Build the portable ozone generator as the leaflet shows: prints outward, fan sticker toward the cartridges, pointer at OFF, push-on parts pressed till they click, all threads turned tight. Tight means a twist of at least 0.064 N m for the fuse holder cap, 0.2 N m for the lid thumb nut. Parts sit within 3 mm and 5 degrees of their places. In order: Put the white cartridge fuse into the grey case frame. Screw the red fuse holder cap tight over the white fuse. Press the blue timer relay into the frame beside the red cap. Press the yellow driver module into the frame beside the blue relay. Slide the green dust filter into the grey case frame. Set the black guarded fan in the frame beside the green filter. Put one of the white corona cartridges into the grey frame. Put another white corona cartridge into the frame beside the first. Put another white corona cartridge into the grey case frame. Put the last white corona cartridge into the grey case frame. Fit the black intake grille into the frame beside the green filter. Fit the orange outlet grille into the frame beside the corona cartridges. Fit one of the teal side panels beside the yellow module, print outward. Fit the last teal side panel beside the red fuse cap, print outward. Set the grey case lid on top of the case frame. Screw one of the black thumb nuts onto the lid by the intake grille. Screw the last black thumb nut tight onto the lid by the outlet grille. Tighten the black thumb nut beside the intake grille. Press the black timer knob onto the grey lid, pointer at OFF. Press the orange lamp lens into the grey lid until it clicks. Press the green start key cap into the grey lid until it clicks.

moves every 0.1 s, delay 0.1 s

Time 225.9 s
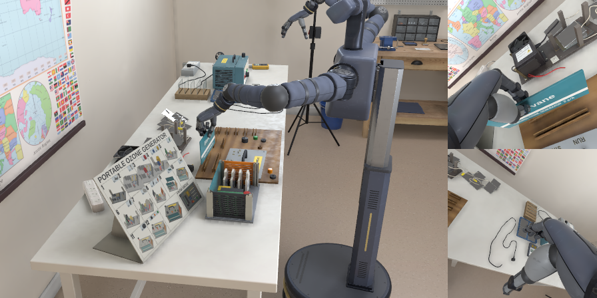C524 R591610848500600500405500530096t515488623i521606624m504606625r487607622l472604602e691584840 L485681698499600500599501487000t515460624i524447626m507445625r490460559l479460554e546618625

L523471462r500499498l500499498
L524476459500500501500
L525480458
L526483457t503482493r499499499
L526485457500499501500
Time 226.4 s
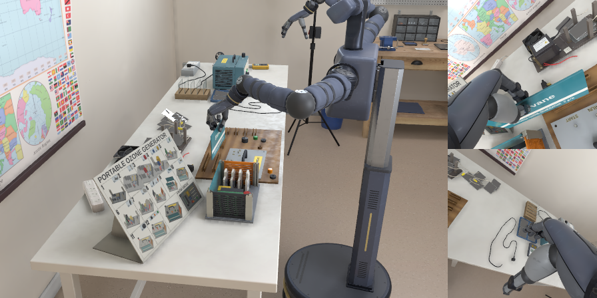C524 R591610848500600500405500530096t515488623i521606624m504606625r487607622l472604602e691584840 L498667677497600500599503487000t515460624i524447626m507445625r490459557l478458551e565617607

L526488456
L526489455
L527491455500500500500e554518484
L527494455500500501500e554522489
L527496455500500501500e555524493
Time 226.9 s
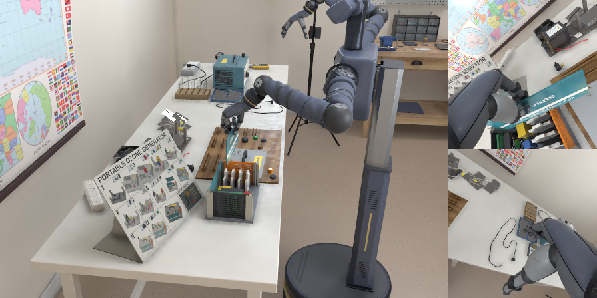C524 R591610848500600500405500530096t515488623i521606624m504606625r487607622l472604602e691584840 L512661653495600501599505488000t515460624i524447626m507445625r490458556l478458551e593624594

L527497455
L527499455500500500500
L525504457500499501500
L523509460e544515508
L518513470e533513508
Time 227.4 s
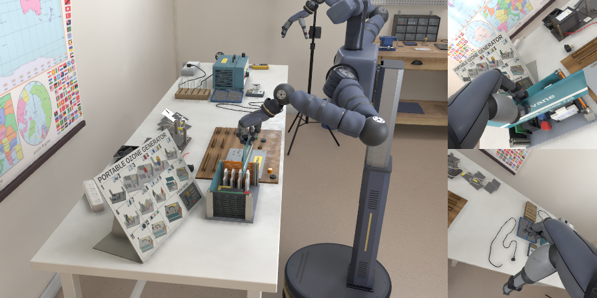C524 R591610848500600500405500530096t515488623i521606624m504606625r487607622l472604602e691584840 L526661629493600501599507489000t515460624i524447626m507445625r490458556l478458551e622635594

L509515484
L502512495
L500506500
hold
hold
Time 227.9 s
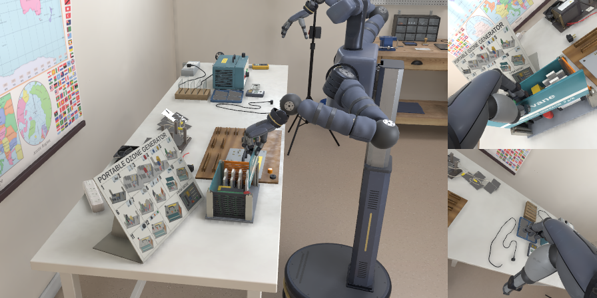C524 R591610848500600500405500530096t515488623i521606624m504606625r487607622l472604602e691584840 L530667623493600501599507489000t515460624i524447626m507445625r490458556l478458551e632638596

hold
hold
L500503500501499500500
L500506499501498500500
L500506499501498500500
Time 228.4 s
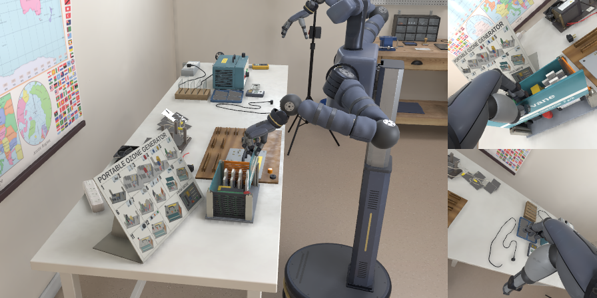C524 R591610848500600500405500530096t515488623i521606624m504606625r487607622l472604602e691584840 L530668623493600502599507490000t515460624i524447626m507445625r490458556l478458551e632638596

L501505500501498500500
L501503500t504482493m499509495r500499500
hold
hold
L500502500500499499500
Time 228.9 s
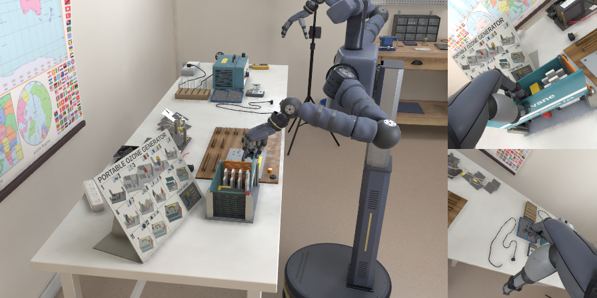C524 R591610848500600500405500530096t515488623i521606624m504606625r487607622l472604602e691584840 L530670623493600502600507493000t515460624i524447626m507446625r490457556l478458551e633639596

L500505500
L500506500
L500506500
L500505500
L500505500
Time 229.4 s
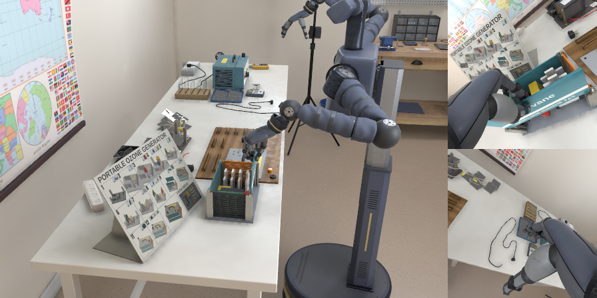C524 R591610848500600500405500530096t515488623i521606624m504606625r487607622l472604602e691584840 L530673623494600502600506494000t515460624i524447626m507446625r490457556l478458551e633638596

hold
hold
hold
L500495501
L500490501e497503500
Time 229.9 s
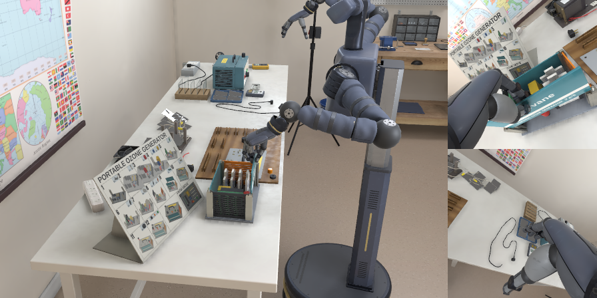C524 R591610848500600500405500530096t515488623i521606624m504606625r487607622l472604602e691584840 L530673622494600503600506494000t515460624i524447626m507446625r490457556l478458551e633638596

L500487501
L500487500
L500487500
L500489500
L500493500
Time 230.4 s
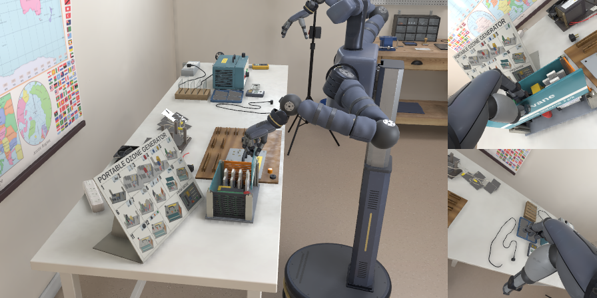C524 R591610848500600500405500530096t515488623i521606624m504606625r487607622l472604602e691584840 L530667623494600502600506494000t515460624i524447626m507446625r490457556l478458551e632638596

hold
hold
hold
L501504500500501500500
L501508500
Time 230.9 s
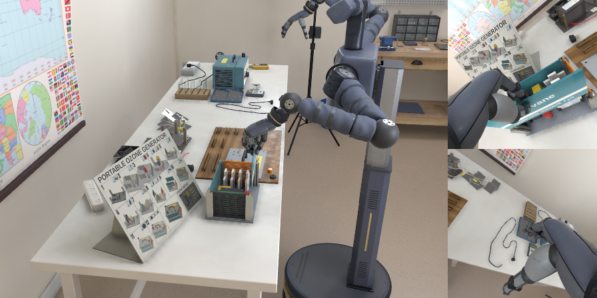C524 R591610848500600500405500530096t515488623i521606624m504606625r487607622l472604602e691584840 L530666623494600502600506493000t515460624i524447626m507446625r490457556l478458551e631638596

L500510500500502500500
L500509500
L500505500
L500501500499500500500
hold
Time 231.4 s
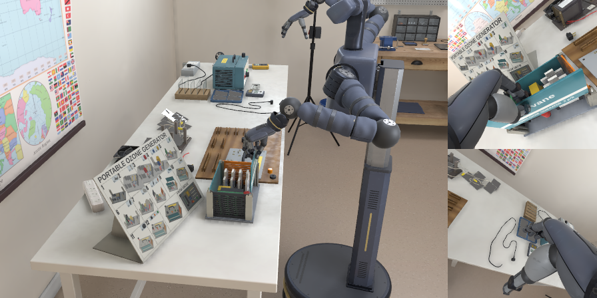C524 R591610848500600500405500530096t515488623i521606624m504606625r487607622l472604602e691584840 L530670623494600502599506491000t515460624i524447626m507446625r490457556l478458551e632638596

hold
L501503500
L501507500e502503501
L500508500e501504501
L499506501
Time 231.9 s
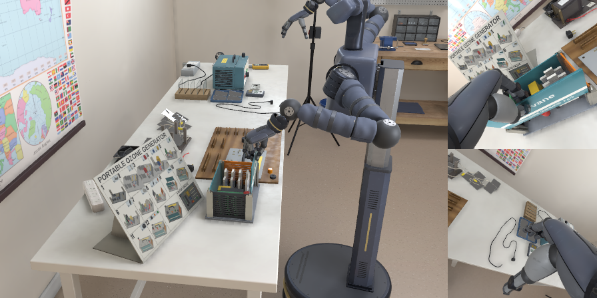C524 R591610848500600500405500530096t515488623i521606624m504606625r487607622l472604602e691584840 L531672623495600502599506491000t515460624i524447626m507446625r490457556l478458551e633638596

hold
L501501500
L501500500
hold
L500501500
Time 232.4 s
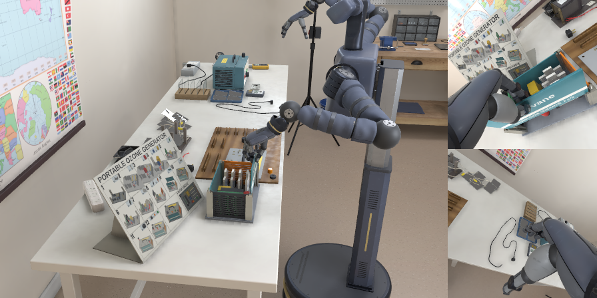C524 R591610848500600500405500530096t515488623i521606624m504606625r487607622l472604602e691584840 L530674623494600502599506491000t515460624i524447626m507446625r490457556l478458551e633639596

L500508500t505482493i498510496
L500516500
L500523500e502504502
L500527500e502505502
L500528500e502503501
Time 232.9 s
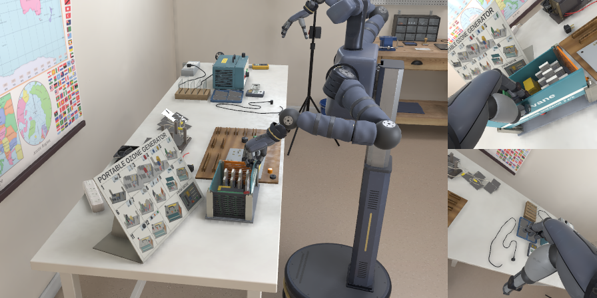C524 R591610848500600500405500530096t515488623i521606624m504606625r487607622l472604602e691584840 L530682623495600502599505491000t516460625i525447626m507446625r490457556l478458551e634639597

L501527500e502503501
L500524500e500504501
L500519500e500504501
L500513500e500504501
L500509500
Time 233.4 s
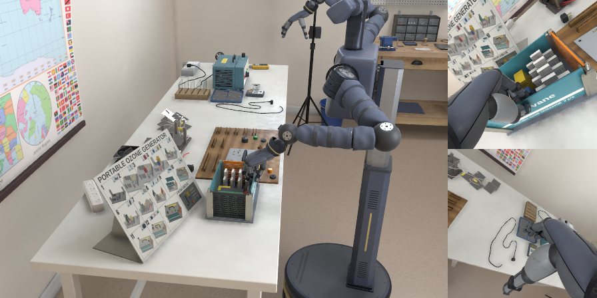C524 R591610848500600500405500530096t515488623i521606624m504606625r487607622l472604602e691584840 L530694623495600502599505491000t516460625i525447626m507446625r490457556l478458551e634641597

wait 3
Lt503486495i497507497m499506497
Lt501495498i499502499m499502499
Lt500501500i500499500m500499500
L500498500t500502500i501498500m500498500
L500491500t500503500i500497500m501497500
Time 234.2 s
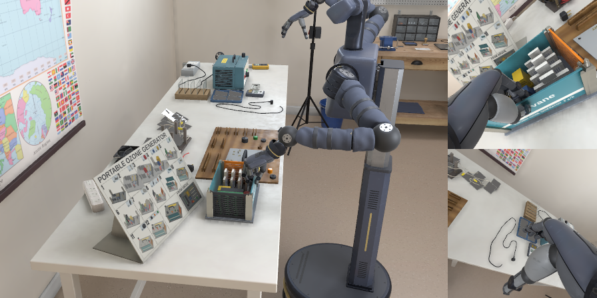C524 R591610848500600500405500530096t515488623i521606624m504606625r487607622l472604602e691584840 L530696623494600502599506491001t516461625i525446626m507445625r490457556l478458551e634642597

L500482501500501500500t500504500i500496500m500496500
L501476503500505500500t500509499i499489499m500491500r500501502l500501501
L500473506500509500500t500507500i499491500m499493501r500502506l501502505e497494498
L499479512500513499500r500501504l500501504e493495497
L498486517500517499500i499498500r500501503l500501503e489495496
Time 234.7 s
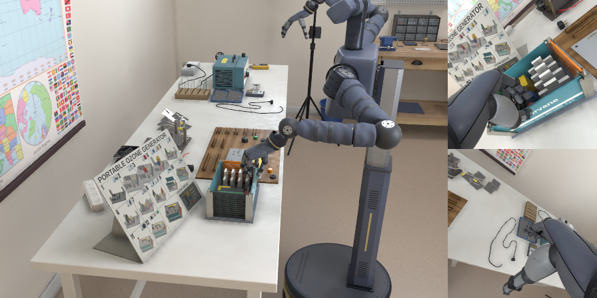C524 R591610848500600500405500530096t515488623i521606624m504606625r487607622l472604602e691584840 L530686624494600502599506484018t516469624i525437625m507437625r490458558l478460553e634639597

L498492518500519499500r500500502l500500502e488495496
L498495518500519500500e487498497
L498496519500519500500t499500500r500500502
L499497518500519499500r500500502l501500502
L499497517500519499500r500500502
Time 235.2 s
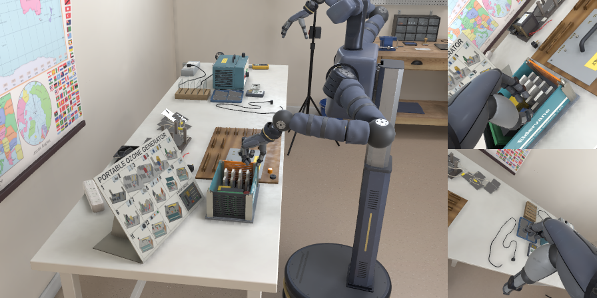C524 R591610848500600500405500530096t515488623i521606624m504606625r487607622l472604602e691584840 L529682634496600503588505452021t515471625i524435625m506435626r490459563l478460557e627637595

L499497517500519500500r500500502
L499498517500519500500l500500501e483500498
L499498516500518500500r500501501
L499499516500518500500r500501501l500501501
L499499517500519499500
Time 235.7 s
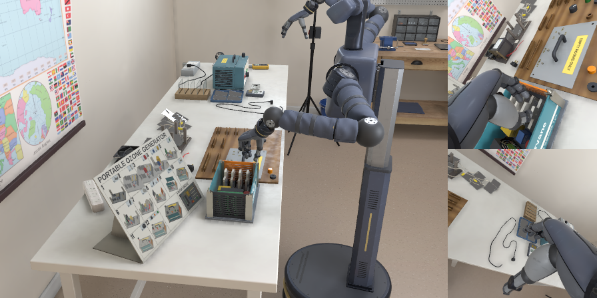C524 R591610848500600500405500530096t515488623i521606624m504606625r487607622l472604602e691584840 L529680643498600503566504425021t515471625i524435625m506435626r490459565l478460559e618636593

L498499516500519499500
L498499516500519500500
L499500515500519500500
L499499515500519500500
L499500515500518500500
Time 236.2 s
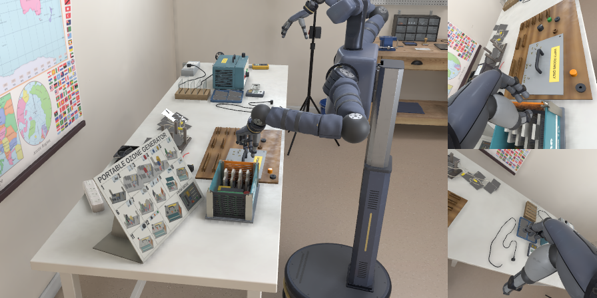C524 R591610848500600500405500530096t515488623i521606624m504606625r487607622l472604602e691584840 L528680651499600503536503407021t515471625i524435625m506435626r490460566l478461560e605632593

L499500516500518500500
L499500515500519500500
L499500515500519500500
L499500515500519500500
L499500515499519500500
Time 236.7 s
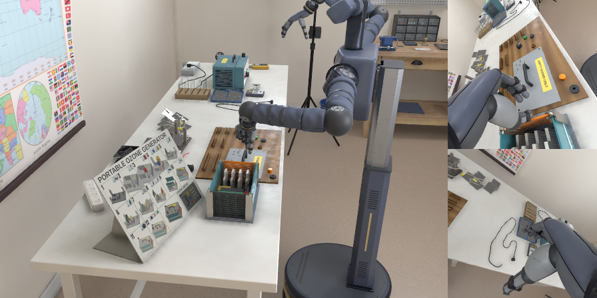C524 R591610848500600500405500530096t515488623i521606624m504606625r487607622l472604602e691584840 L528680660501600503501503400021t515471625i524435625m506435626r490460566l478461560e592626594

L499501515499518500500
L499501515500518500500
L499501515500519500500
L499501515500519500500
L499501515500519500500e473486516
